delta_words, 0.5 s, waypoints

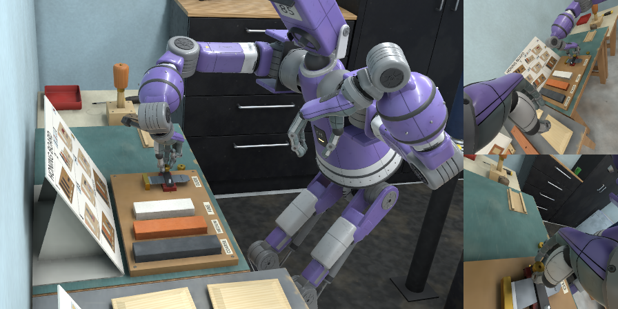R -116 775 1420, 0 100 0, 36 0 93, 19, tips 15 29 124, 24 63 125, 6 64 125, -10 40 63. L 211 494 1024, 0 100 0, 95 0 -30, 30, tips 15 -24 124, 21 -69 126, 4 -69 125, -12 -70 122. Base. Camera 834, 4 45 89, 100 -9 0

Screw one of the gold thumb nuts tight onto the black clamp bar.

R down 1 away 1 cw 51 close 16t502506499i500497500m500496499r500501496 L right 0 open 1t500500500i500500500m500500500r500500500 B500500500
